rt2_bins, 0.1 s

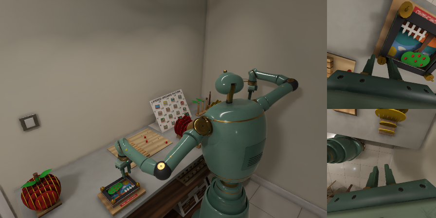R 315 -512 289, 0 0 -100, 61 -79 0, 18. L 267 633 69, -1 0 -100, -37 93 0, 34. Base. Camera -654 886 952, 78 -45 -44, -51 -86 -2

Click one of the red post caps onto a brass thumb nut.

0 128 128 128 128 128 128 212 129 128 138 128 128 133 175 128 128 128
